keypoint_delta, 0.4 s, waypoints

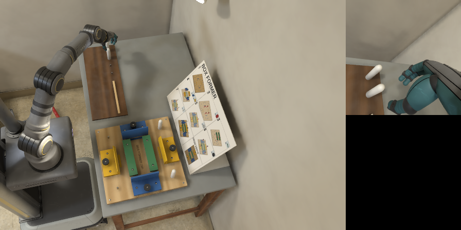R -198 1243 1047, 0 100 0, 56 0 83, 42, tips 12 12 104, 19 66 105, 6 66 105. Base. Camera 1375, 8 88 47, 100 -9 0

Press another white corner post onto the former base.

R487516516499500498503499506t500500500i500500500m500500500 B500500500
